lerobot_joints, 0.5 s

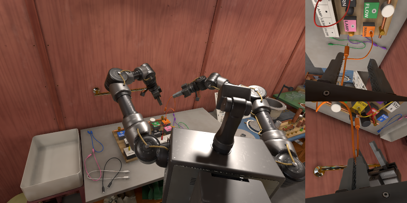R joints 109 1 -101 63 -32 29 95, 642 159 357, 11 77 -62, -99 15 0, 3. L joints 123 38 -121 86 -53 32 79, 632 260 302, 21 -40 -89, 92 38 5, 46. Torso joints 719. Camera -417 213 922, 86 8 -51, 13 -99 7
{"right_j1.pos": 108.6, "right_j2.pos": 1.3, "right_j3.pos": -101.2, "right_j4.pos": 63.4, "right_j5.pos": -32.2, "right_j6.pos": 29.3, "right_j7.pos": 95.0, "right_grip.pos": 3, "left_j1.pos": 122.7, "left_j2.pos": 38.3, "left_j3.pos": -120.5, "left_j4.pos": 85.9, "left_j5.pos": -52.9, "left_j6.pos": 31.6, "left_j7.pos": 78.9, "left_grip.pos": 42, "t1.pos": 718.7}

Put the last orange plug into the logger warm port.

{"right_j1.pos": 108.6, "right_j2.pos": 1.3, "right_j3.pos": -101.3, "right_j4.pos": 63.3, "right_j5.pos": -32.2, "right_j6.pos": 29.4, "right_j7.pos": 94.9, "right_grip.pos": 0, "left_j1.pos": 119.2, "left_j2.pos": 36.3, "left_j3.pos": -119.3, "left_j4.pos": 84.8, "left_j5.pos": -52.6, "left_j6.pos": 33.2, "left_j7.pos": 81.3, "left_grip.pos": 42, "t1.pos": 718.7}
